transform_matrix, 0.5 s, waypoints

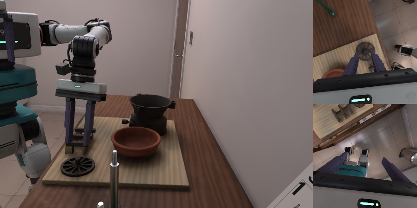R 283 -114 298, 0 0 -100, 0 -100 0, 128. L 573 -31 104, 9 -22 -97, -92 -40 0, 42. Base. Camera 1084 -424 436, -51 79 -32, 83 56 7
right matrix: 1.000 0.000 0.000 0.283 0.000 -1.000 0.001 -0.114 0.000 -0.001 -1.000 0.298; gripper: 0.128
left matrix: 0.387 -0.917 0.093 0.573 -0.891 -0.398 -0.218 -0.031 0.238 0.001 -0.971 0.104; gripper: 0.042
base: 0.000 0.000 0.000

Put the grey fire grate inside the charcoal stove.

left matrix: 0.385 -0.917 0.100 0.574 -0.890 -0.398 -0.221 -0.034 0.243 -0.004 -0.970 0.087
